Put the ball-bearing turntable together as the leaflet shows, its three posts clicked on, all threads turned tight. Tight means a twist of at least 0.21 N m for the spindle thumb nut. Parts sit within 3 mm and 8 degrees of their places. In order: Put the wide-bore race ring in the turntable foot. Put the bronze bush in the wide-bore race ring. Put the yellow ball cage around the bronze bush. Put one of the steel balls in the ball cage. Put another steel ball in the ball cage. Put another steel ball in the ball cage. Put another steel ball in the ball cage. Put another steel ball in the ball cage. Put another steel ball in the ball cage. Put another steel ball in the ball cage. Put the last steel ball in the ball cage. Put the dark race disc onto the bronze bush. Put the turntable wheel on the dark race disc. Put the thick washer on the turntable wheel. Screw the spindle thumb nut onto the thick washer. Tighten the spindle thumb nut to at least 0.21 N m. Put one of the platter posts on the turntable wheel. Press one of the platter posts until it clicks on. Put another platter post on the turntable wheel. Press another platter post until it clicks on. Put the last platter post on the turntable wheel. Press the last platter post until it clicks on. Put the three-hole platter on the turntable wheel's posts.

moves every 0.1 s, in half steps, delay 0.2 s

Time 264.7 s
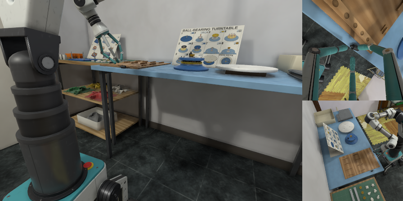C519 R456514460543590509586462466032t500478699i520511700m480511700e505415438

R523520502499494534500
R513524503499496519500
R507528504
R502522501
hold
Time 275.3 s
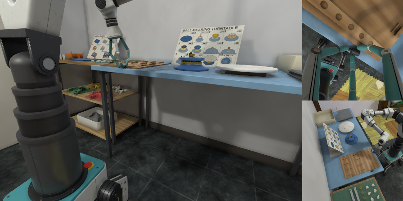C519 R461520462518598507591486460024t500480700i518511701m487507700e529423425

Rm502499500
hold
Rm503498500
Rm504498499
hold
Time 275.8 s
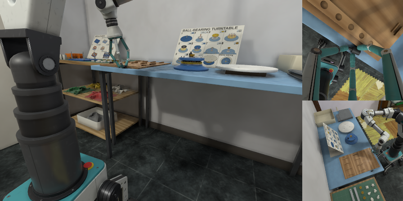C519 R461520462518598508591486460022t500480700i518510701m490506700e529423425

Rm503499498
Rm501501498
Rm499503499
Rm498504500
Rm497504502
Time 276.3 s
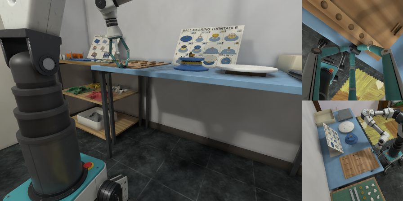C519 R461520462518598508591486460020t500480700i518511701m492504699e529423425

Ri498499499m496503500
Ri501500498m495502499
Ri504502499m495501499
Ri504502499m494502500
Ri504502499
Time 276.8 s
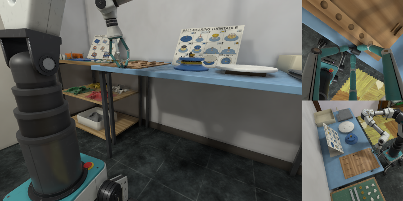C519 R461521462518598507591486460025t500480700i518510700m487509699e529423425

Ri500500499
Ri498499500
Rm499500501
Ri498499501
hold
hold
